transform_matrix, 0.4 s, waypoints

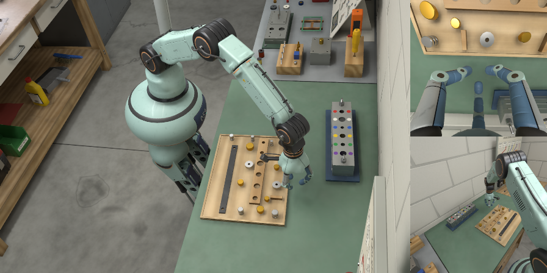R 505 -344 71, 0 0 -100, 45 89 0, 30, tips 0 -23 147, 20 11 147, -20 11 146. Base. Camera 614 -1221 1270, -27 63 -72, 96 23 -16
matrix: -0.894 0.447 -0.003 0.505 0.447 0.894 0.005 -0.344 0.004 0.003 -1.000 0.071; gripper: 0.030; thumb: 0.000 -0.023 0.147; index: 0.020 0.011 0.147; middle: -0.020 0.011 0.146
base: 0.000 0.000 0.000

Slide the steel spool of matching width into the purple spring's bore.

matrix: -0.894 0.448 -0.003 0.453 0.448 0.894 0.000 -0.450 0.003 -0.001 -1.000 0.055; thumb: 0.000 -0.022 0.146; index: 0.020 0.011 0.146; middle: -0.020 0.012 0.146
